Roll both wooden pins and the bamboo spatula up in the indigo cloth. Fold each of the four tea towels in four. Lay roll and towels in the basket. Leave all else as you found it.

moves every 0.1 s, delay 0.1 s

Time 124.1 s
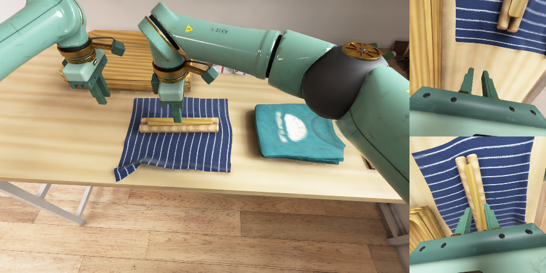C555 R483601337500600500498500400029e544542298 L433598351500600500492500400019e393554291 E503554

R514497501500501500497 L515499498500499500500
R519497502 L518499497
R523498503 L520500497
R527498503 L523500497500499500500
R531498503500500500497 L525499497
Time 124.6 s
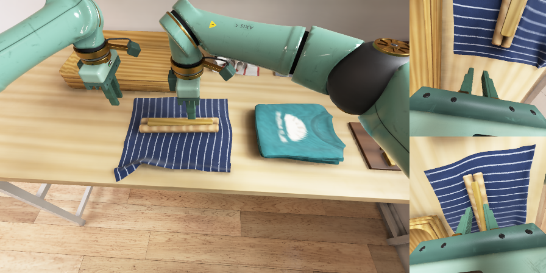C555 R493600339500600500498500400026e553542299 L443598350500600500494500400019e396554293 E503554

R535498504500501500500 L527499497
R537498505 L529499497500499500500
R541498505 L532500497
R544499506499500500497 L534500496
R546499506 L536499496
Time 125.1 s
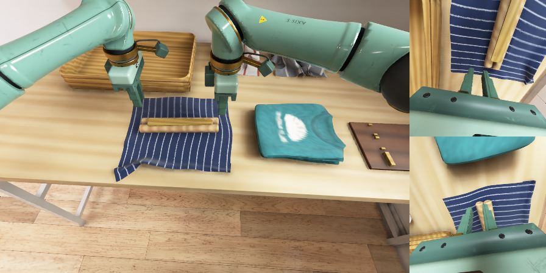C555 R514599341499600501497501400020e571541298 L459598348499600500496500400019e405553298 E503554

R545499506 L535499496500499499500
R529499503500501499500 L522499497
hold
R499499500
hold
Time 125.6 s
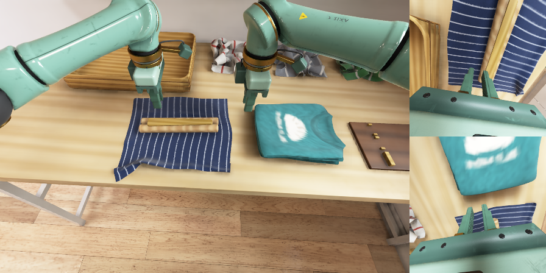C555 R529599343500600500496500400020e584540295 L470598347500600500497500400019e413553302 E503554

hold
B502503500
B506507500
B509511499
B512516499
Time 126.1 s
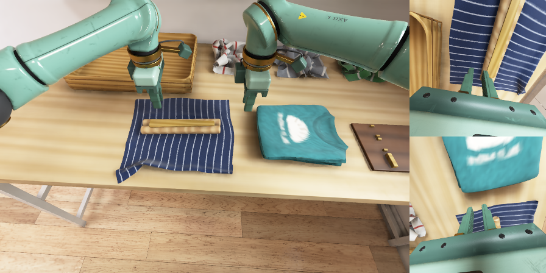C555 R529599343500600500496500400020e584540295 L470598347500600500497500400019e414553301 E503554

B515519499
B516520498
B516521498
B516520499
B514518499
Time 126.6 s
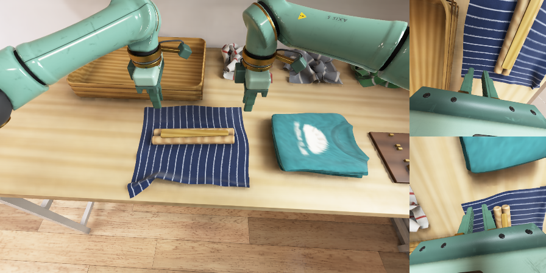C555 R529599343500600500496500400020e584540294 L470598346500600500497500400019e414553301 E503554

B512515499
B508511499
B505506500
hold
hold
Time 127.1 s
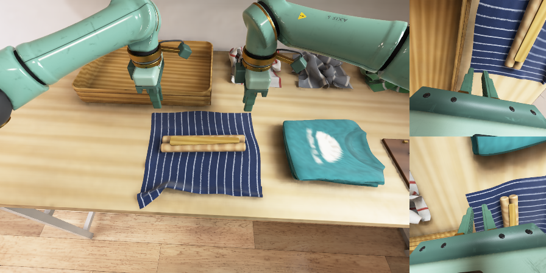C555 R529599343500600500496500400020e584540295 L470598347500600500496500400019e413553301 E503554

hold
hold
hold
hold
R501507503 L499508500
R501515506500499500500 L498516501500499500500
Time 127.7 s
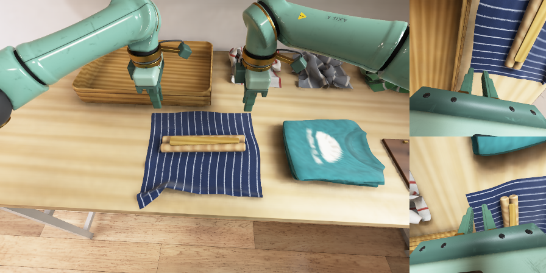C555 R529599343500600500496500400020e583540295 L470598347500600500496500400019e413553302 E503554

R501518506500498500500 L498519501
R501516506 L498516501500499500500
R501513504500499500500 L498513500501499500500
R501511502500498500500 L498511500501499500500
R500509501 L498510500500499500500
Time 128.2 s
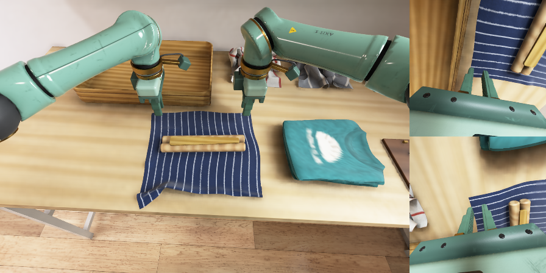C555 R530607346500600500498500400020e581544296 L469607347500600500498500400019e413558300 E503554

R500508501 L499508500
R500507501 L499507500
R500506500 L500506499
R500504500 L500504499
R500503500 L500503500
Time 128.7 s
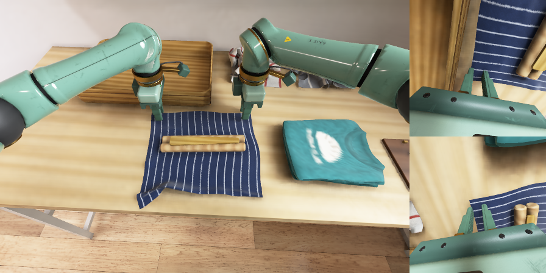C555 R530612347500600500499500400020e580547296 L468612348500600500499500400019e413561299 E503554

hold
hold
R500499499
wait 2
R500501499 L499501499
R500502499 L499502499
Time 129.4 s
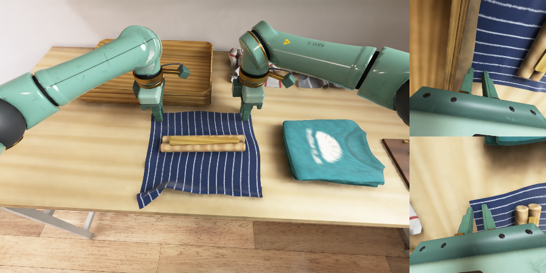C555 R530613347500600500499500400020e580547296 L468613348500600500499500400019e414561299 E503554

R500502500 L500502499
R500503500 L500503499
R500503499
R500504499
hold
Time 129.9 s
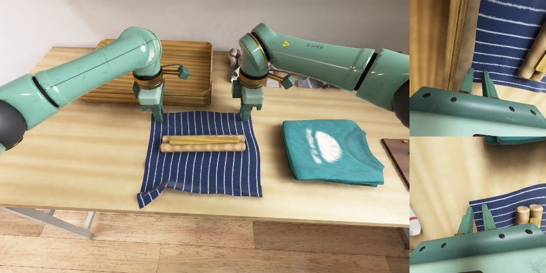C555 R530614348500600500499500400020e580548296 L468613348500600501499501400020e413562299 E503554

R500503499500500500496 L500503499499500500496
hold
R500503498499500500496 L500503498500500500493
R500503497 L500503497
R500502497500500500494 L500503497499500501494
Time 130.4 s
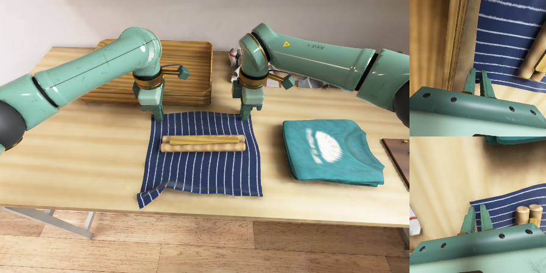C555 R530614347500600500499500400013e580548296 L468613348500600501499501400011e413562299 E503554

R500502496500500500494 L500503496499500501494
R500503496499500500495 L499503496
R500503496 L499503496
R500503496 L499503497
L499503497499500500490
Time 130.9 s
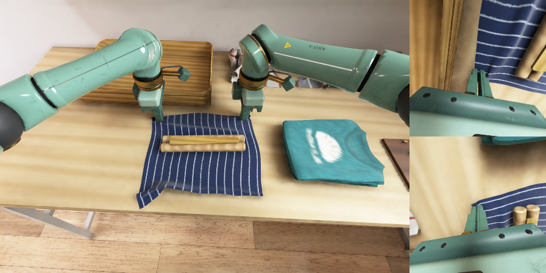C555 R529614346500600500499500400001e581548296 L468613346500600501499501400005e413562299 E503554

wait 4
R501502499
hold
hold
R500499498501501500500 L499499498501500500500
R500495496 L499495497
R501492495501500499500 L499492496501500500500
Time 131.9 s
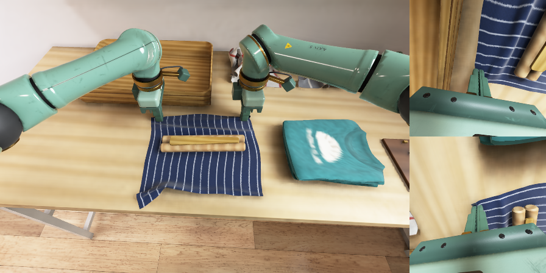C555 R529614345500600501499501400001e582548295 L468613346500600501499501400001e412562298 E503554

R501491496502500499500 L500491495501500500500
R500491495 L500491495502500501500
R500491495501500500500 L499491496502500501500
R500491495503500500500 L499491495502499500500
R500491494504500499500 L500492494504500499500
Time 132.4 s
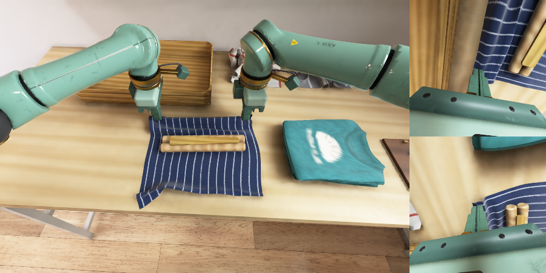C555 R529609343500600503499503400001e584545294 L468608343500600504499504400001e409559298 E503554

R500492493504500499500 L500492494505500500500
R500492493504500500500 L499492494504500500500
R500492493505500500500 L500491493504500500500
R499492493505500500500 L500491492504500500500
R499492492504500500500 L499492492504500500500
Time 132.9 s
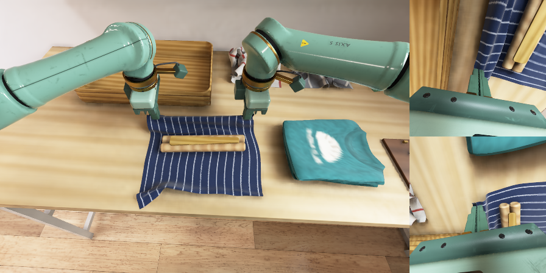C555 R529605339501599512499512401001e589543293 L468604340501599512499512401001e405558297 E503554

R500493492504500499500 L499493492504500500500
R500496494 L500495495503500500500
R500498498 L500498498
hold
hold
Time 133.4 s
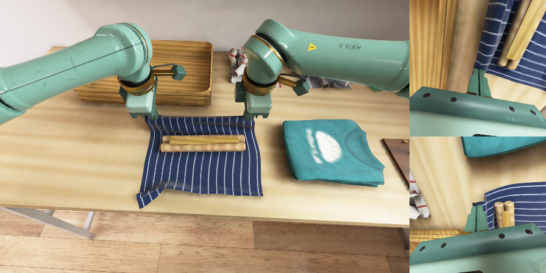C555 R529602337502598517499517402001e591542292 L468601337501598518499518402001e402557296 E503554

hold
R500495495503500500500 L500495496502500500500
R500491491505499500500 L500491492505500500500
R500490490505499500500 L499490490506500500500
R500492490505500500500 L499491490505500500500
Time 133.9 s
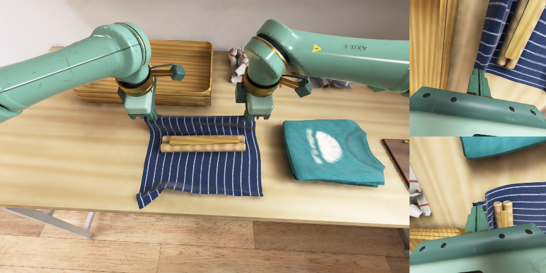C555 R529600335502598521499521402001e593541291 L468599335501598521499521402001e400556295 E503554

R500494490506500500500 L500493490505500500500
R500494490506500500500 L500494490505500499500
R500495489505500499500 L500495490505500499500
R500496489505500499500 L499496490505500500500
R499497490505500500500 L499498489505500500500
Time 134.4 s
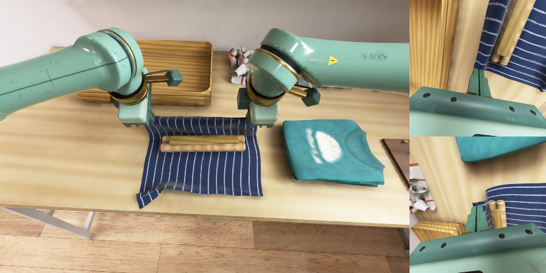C555 R528597330502595531499531405001e596539290 L467596330503595531500531405001e397555293 E503554

R499498490505500500500 L500498489506500500500
R500500489506500499500 L500499489506500500500
R500501488506500499500 L499501489506500500500
R500502488506500500500 L499503488506500500500
R499504488506500500500e501493500 L500503488506500500500
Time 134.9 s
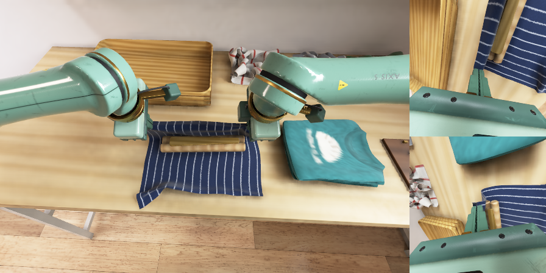C555 R528596324503591541500541409001e598538289 L467595324503591541500541409001e394556291 E503554

R500506488506500499500e497488502 L500504488506500500500
R500506488506500499500e495489503 L499506488506500500500
R499506489506500500500e495492503 L499507490506500500500
R499506491506500500500e493493503 L499507491506500500500
R499507492506500499500e489487505 L499507492506500500500
